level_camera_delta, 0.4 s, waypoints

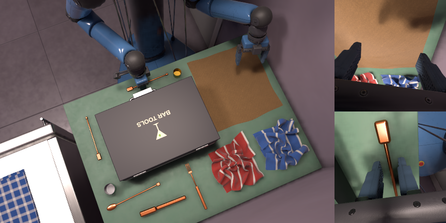R -113 1325 432, 3 100 -8, -39 9 92, 28. L 347 1220 502, 4 94 -35, 100 0 10, 94. Base. Camera 1339, 0 97 22, 100 0 0

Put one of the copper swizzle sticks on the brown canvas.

R499501500499500500472 L500500500499499500500 B500500500
